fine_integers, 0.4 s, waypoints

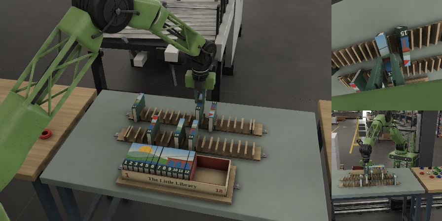R 979 47 107, 0 0 -100, 58 -81 0, 18. Base. Camera 199 -758 933, 48 64 -61, 77 -63 -6
97930,4654,10731,29907,9603,35,1840,0,0,0

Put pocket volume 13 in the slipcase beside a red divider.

96255,3051,18026,29892,9602,-70,948,10,-10,0
